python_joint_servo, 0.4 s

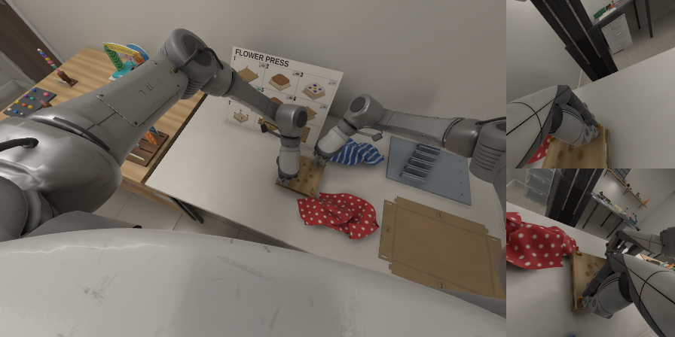R joints 61 42 -93 61 -52 68 59, 553 -172 54, 0 1 -100, -70 71 0, 1, tips 17 44 133, 23 56 135, 7 66 137, -11 46 61. L joints 79 16 -118 66 -40 61 51, 458 -27 52, 1 0 -100, 98 20 1, 0, tips 18 -46 134, 23 -57 136, 6 -51 132, -11 -46 60. Torso joints 854. Base. Camera 120 11 734, 46 9 -88, 19 -98 0
right.servo_j([1.057, 0.729, -1.616, 1.072, -0.911, 1.184, 1.027])
right.gripper.move(0.001)
right.move_thumb(0.017, 0.044, 0.133)
right.move_index(0.023, 0.056, 0.135)
right.move_middle(0.007, 0.066, 0.137)
right.move_ring(-0.011, 0.046, 0.061)
left.servo_j([1.375, 0.278, -2.062, 1.149, -0.698, 1.071, 0.882])
left.gripper.move(0.000)
left.move_thumb(0.018, -0.046, 0.134)
left.move_index(0.023, -0.057, 0.136)
left.move_middle(0.006, -0.051, 0.132)
left.move_ring(-0.011, -0.046, 0.060)
torso.move(0.854)
base.move(0.000, 0.000, 0.000)

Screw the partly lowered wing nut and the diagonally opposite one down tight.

right.servo_j([1.075, 0.709, -1.635, 1.048, -0.938, 1.248, 0.938])
right.gripper.move(0.022)
right.move_thumb(0.015, 0.032, 0.134)
right.move_index(0.025, 0.069, 0.136)
right.move_middle(0.007, 0.071, 0.136)
right.move_ring(-0.011, 0.045, 0.068)
left.servo_j([1.371, 0.277, -2.062, 1.144, -0.694, 1.075, 0.882])
left.move_thumb(0.021, -0.073, 0.120)
left.move_index(0.021, -0.041, 0.128)
left.move_middle(0.005, -0.044, 0.128)
